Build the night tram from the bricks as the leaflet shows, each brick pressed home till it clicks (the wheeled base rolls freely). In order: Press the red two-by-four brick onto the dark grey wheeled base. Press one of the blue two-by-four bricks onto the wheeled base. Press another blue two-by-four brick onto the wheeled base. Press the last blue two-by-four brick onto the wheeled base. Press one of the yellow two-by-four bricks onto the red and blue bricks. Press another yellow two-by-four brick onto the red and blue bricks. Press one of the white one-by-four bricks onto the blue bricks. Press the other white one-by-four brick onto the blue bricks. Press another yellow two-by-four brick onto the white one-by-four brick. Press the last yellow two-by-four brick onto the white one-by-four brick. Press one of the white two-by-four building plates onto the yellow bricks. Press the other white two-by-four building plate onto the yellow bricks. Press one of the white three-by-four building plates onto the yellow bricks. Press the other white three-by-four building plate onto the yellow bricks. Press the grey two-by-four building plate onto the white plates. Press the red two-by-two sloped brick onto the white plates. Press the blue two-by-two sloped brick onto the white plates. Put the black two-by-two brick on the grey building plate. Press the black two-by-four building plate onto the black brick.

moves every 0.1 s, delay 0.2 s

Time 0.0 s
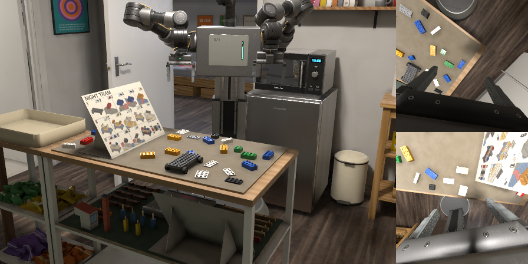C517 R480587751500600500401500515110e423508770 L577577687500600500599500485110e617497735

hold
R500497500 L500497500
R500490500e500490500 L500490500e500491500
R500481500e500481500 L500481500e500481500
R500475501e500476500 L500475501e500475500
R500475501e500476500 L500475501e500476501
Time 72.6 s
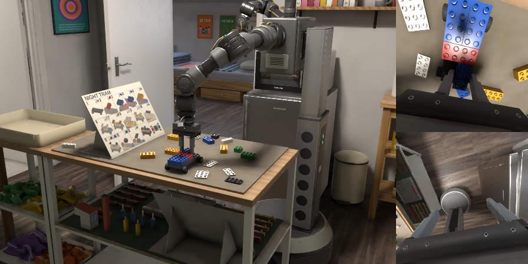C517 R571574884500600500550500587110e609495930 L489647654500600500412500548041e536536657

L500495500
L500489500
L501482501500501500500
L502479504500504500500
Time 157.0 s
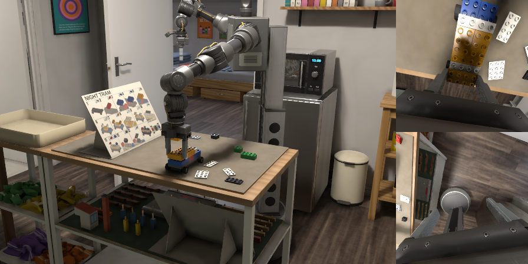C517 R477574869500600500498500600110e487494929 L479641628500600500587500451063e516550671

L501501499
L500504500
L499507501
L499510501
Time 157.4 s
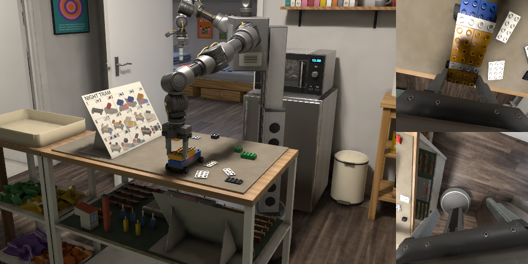C517 R477574869500600500498500600110e487494929 L479641628500600500587500452063e516551671

L499512500
L499513500
L499511499
L499505500
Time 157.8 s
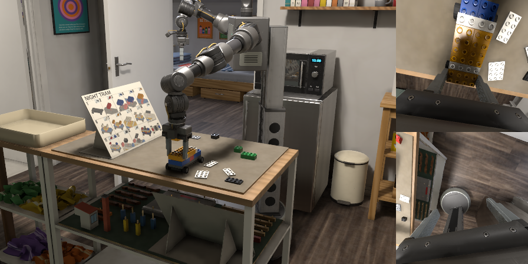C517 R478574870500600500498500600110e487494929 L480642628500600500588500452063e515552673

L500500500
L500499500
hold
L500499502
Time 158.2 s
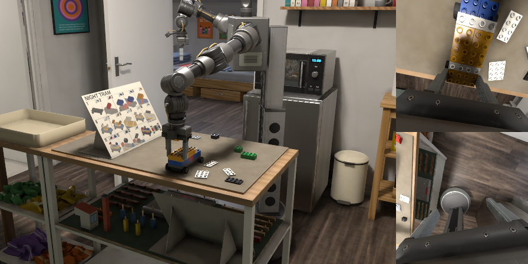C517 R477574869500600500498500600110e487494929 L479642627500600500587500451063e516551672

hold
hold
hold
L501499500500500500510
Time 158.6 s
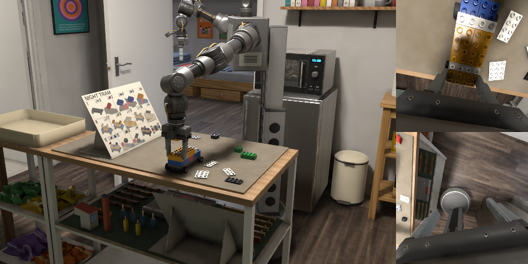C517 R477574869500600500498500600110e487494929 L479642628500600500587500451063e516551672

L501499501500500500509
hold
hold
L500499500500500500507
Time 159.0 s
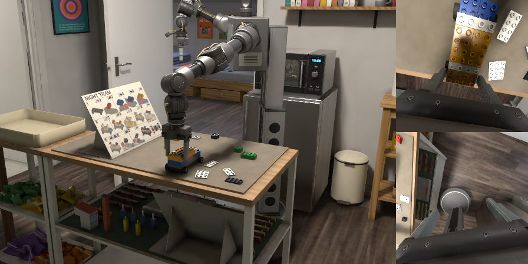C517 R477574869500600500498500600110e487494929 L479642628500600500587500451072e517551671

L500495500
L500489500
L501482501500501500500
L500479504500503500500
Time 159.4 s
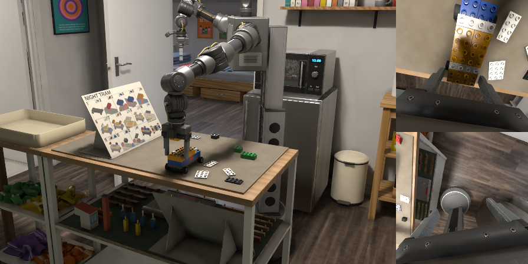C517 R477574869500600500498500600110e487494929 L479640628500600500587500451079e517550671

L499482510500508500500
L498489517500515500500
L498496526500523500500
L498499534500530499500
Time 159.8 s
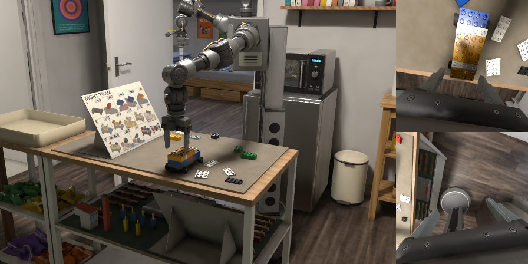C517 R477574869500600500498500600110e487494929 L479633630500600499583500445079e523545667

L497500542501536499500
L495499548501541500500e513493495
L495500552501545500500e509493497
L496500553501546500500
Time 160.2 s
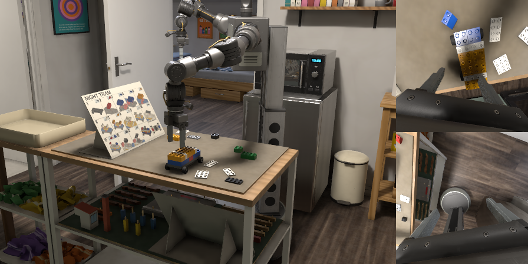C517 R477574869500600500498500600110e487494929 L478633644500600499552499415079e530543664

L496500552501546500500
L495500552500546500500
L495500553500546500500
L495500554501546500500
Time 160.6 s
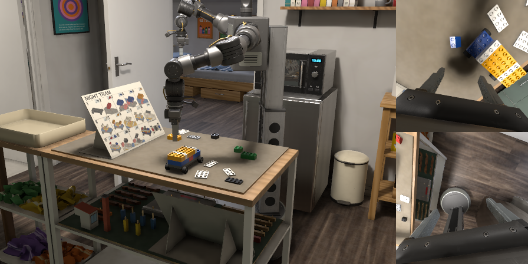C517 R477574869500600500498500600110e487494929 L477633666500600500490500401079e533541663

L495500553501545499500
L495500552500546499500e477500509
L495500552500546500500
L495500552501546500500e472498513
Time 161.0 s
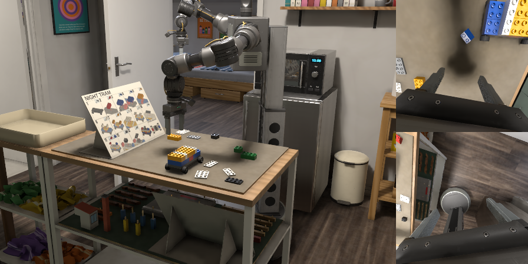C517 R477574869500600500498500600110e487494929 L475633687500600500432500427079e528542665

L495500553501546499500e467498517
L496501553500545500500e465494519
L496505550500543500500e465495521
L496511546500540500500
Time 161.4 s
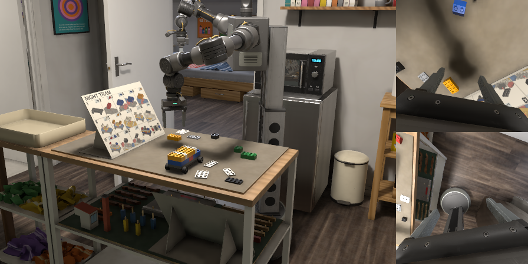C517 R477574869500600500498500600110e487494929 L473633708500600500401500483079e516542670

L497519540500535500500
L498525531501527500500
L498527522501519500500
L499525514500513500500
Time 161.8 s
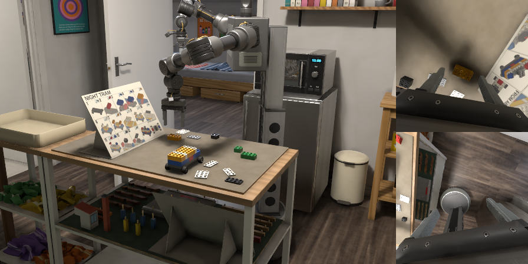C517 R477574869500600500498500600110e487494929 L472638726500600499407500536079e503543679

L500518507500507500500
L500511503
hold
L500501500
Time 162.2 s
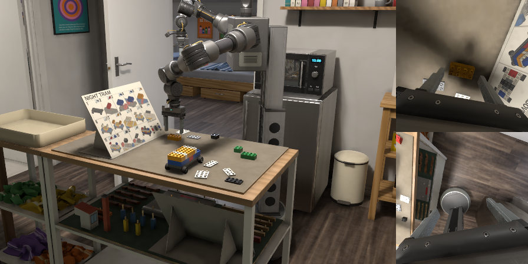C517 R477574869500600500498500600110e487494929 L472647731500600500414500551079e498549685

hold
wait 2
L501502500
L501506500
L501511500
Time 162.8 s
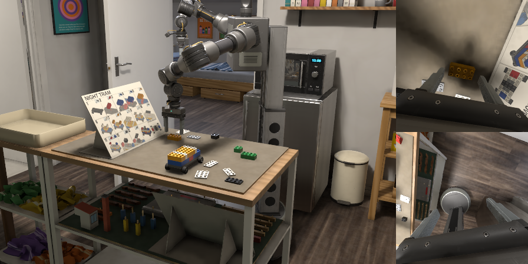C517 R477574869500600500498500600110e487494929 L472648731500600500414500550079e498550685

L501513500
L501513500
L500510500
hold
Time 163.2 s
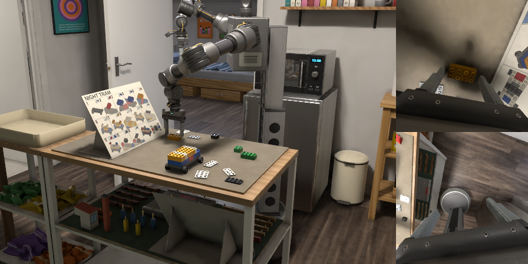C517 R477574869500600500498500600110e487494929 L472652731500600500414500550079e498552686

hold
L500500500
L500500500500499500474
hold
L500500500500500500500
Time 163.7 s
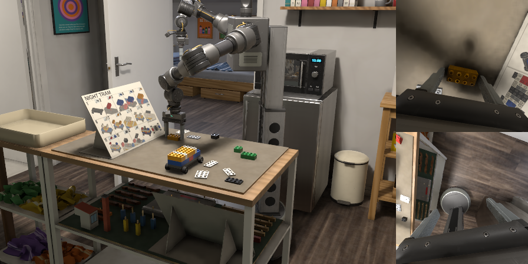C517 R477574869500600500498500600110e487494929 L472654731500600500414500550079e498554686

hold
hold
hold
hold
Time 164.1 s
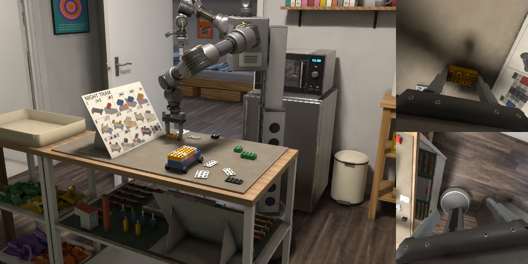C517 R477574869500600500498500600110e487494929 L472654731500600500413500550063e498554686

hold
L500494499
L501487497
L503475491
L506467484e512477484
L509462474e520473478
L512465465e528474474
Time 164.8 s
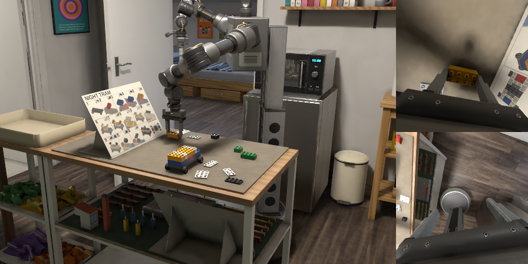C517 R477574869500600500498500600110e487494929 L472650730500600500413500550063e500551684

L514475456
L516486448
L518494444500499500500
L518498443
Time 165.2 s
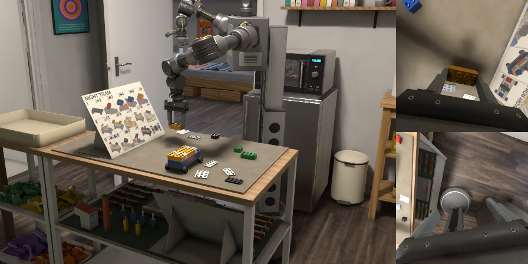C517 R477574869500600500498500600110e487494929 L476636716500600500413500550063e510541674

L519500443
L519500443
L519500443
L517499444
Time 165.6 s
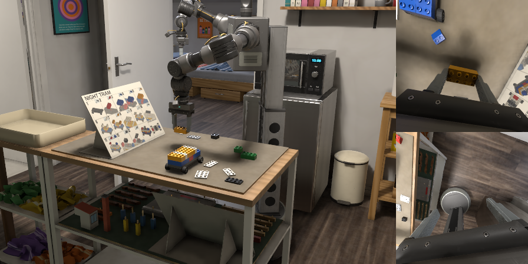C517 R477574869500600500498500600110e487494929 L484635691500600500413500549063e533538662

L517499446
L516500451
L513500460499499500500
L510500469
